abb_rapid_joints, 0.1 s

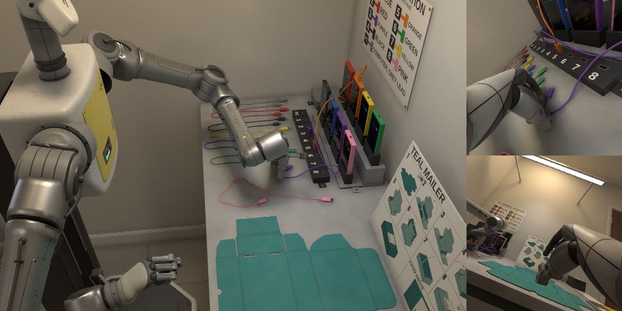R joints -14 68 -71 120 -111 -75 145, 277 -238 94, 84 31 -44, 47 -2 88, 9, tips 17 33 122, 18 68 124, 7 47 81, -11 44 71. L joints 52 32 -74 98 40 -114 152, 606 174 7, 4 0 -100, -20 -98 0, 9, tips 17 -33 123, 18 -69 124, 7 -47 80, -11 -44 71. Torso joints 801. Base. Camera 398 -912 1025, 3 76 -65, 100 -8 -4
T_ROB_R: MoveAbsJ [-14.1,68.4,-70.5,119.8,-110.9,-75.2,145.1], vmax, fine, tool0;
T_ROB_R: g_MoveTo 8.9;
T_ROB_R: Set_thumb [16.7,32.6,122.0];
T_ROB_R: Set_index [18.0,68.4,123.8];
T_ROB_R: Set_middle [7.2,47.0,80.6];
T_ROB_R: Set_ring [-10.7,43.8,71.5];
T_ROB_L: MoveAbsJ [52.1,31.9,-74.1,98.4,39.6,-114.5,151.7], vmax, fine, tool0;
T_ROB_L: g_MoveTo 8.6;
T_ROB_L: Set_thumb [16.7,-33.0,122.5];
T_ROB_L: Set_index [18.3,-68.6,123.8];
T_ROB_L: Set_middle [6.9,-46.9,80.0];
T_ROB_L: Set_ring [-11.1,-43.7,71.0];
Set_torso [800.9];
Set_base [0.0,0.0,0.0];

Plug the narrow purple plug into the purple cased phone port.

T_ROB_R: Set_thumb [16.9,32.7,122.0];
T_ROB_R: Set_index [17.9,68.3,123.8];
T_ROB_R: Set_middle [7.1,47.1,80.7];
T_ROB_R: Set_ring [-10.8,44.0,71.2];
T_ROB_L: MoveAbsJ [52.0,32.0,-74.1,98.3,39.5,-114.3,151.6], vmax, fine, tool0;
T_ROB_L: g_MoveTo 8.9;
T_ROB_L: Set_thumb [16.7,-33.0,122.4];
T_ROB_L: Set_index [18.0,-68.3,123.6];
T_ROB_L: Set_middle [7.0,-46.5,79.6];
T_ROB_L: Set_ring [-11.1,-43.6,70.9];
